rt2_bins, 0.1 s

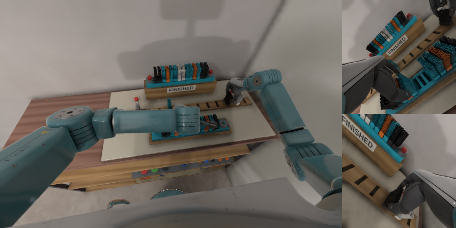R 549 -385 860, 0 0 -100, 100 0 0, 30, tips 15 15 125, 15 76 125, 6 44 74. L 416 -95 880, 0 0 -100, -100 -2 0, 36, tips 16 -12 124, 15 -80 125, 6 -45 63. Base. Camera 133 -11 1370, 56 -9 -82, -15 -99 0

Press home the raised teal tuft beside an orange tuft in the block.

0 128 128 128 128 128 128 216 128 129 128 129 126 128 128 128 128 132 128 133 128 128 128 147 128 128 128 128 128 128 128 127 129 128 128 128
